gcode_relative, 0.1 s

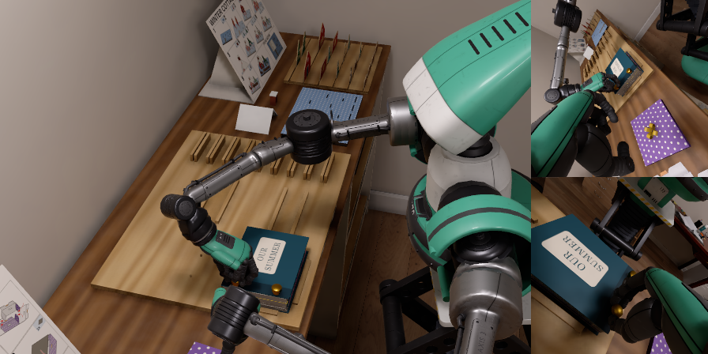R 481 13 880, -1 -1 -100, -100 7 1, 14, tips 15 33 124, 24 61 125, 7 64 125, -10 41 58, -21 40 53. L 453 299 1019, 29 -7 -96, 22 98 0, 18, tips 17 -23 107, 17 -70 108, 6 -44 74, -10 -40 66, -21 -39 59. Base. Camera 349 1049 1923, 5 -80 -60, -100 -7 0

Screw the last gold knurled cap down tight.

T1 G91 G1 X-0.1 Y0.8 Z0.2 A-0.1 B0.0 C-6.4 S0.4
T1 M100 (ring) 0.0 0.7 -1.4
T2 G91 G1 X0.0 Y0.0 Z0.0 A0.0 B0.0 C0.0 S18.3
